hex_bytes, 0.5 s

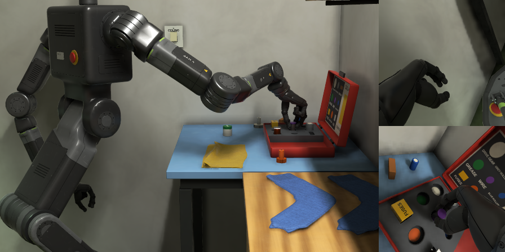R 366 425 1889, 0 100 2, 93 -1 36, 11, tips 15 32 124, 24 58 126, 6 58 125, -11 43 56, -22 42 51. L -434 786 2050, 18 96 21, -63 28 -72, 16, tips 15 -31 124, 23 -62 125, 7 -63 125, -10 -40 66, -21 -39 59. Base. Camera 1274, -1 22 98, 100 2 0

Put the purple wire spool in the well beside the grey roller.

8027FC81D800800800E857F376882680F83481680282F819800800800800800800800800800800800800D37800800800800800800800800800800800800800800800800800800
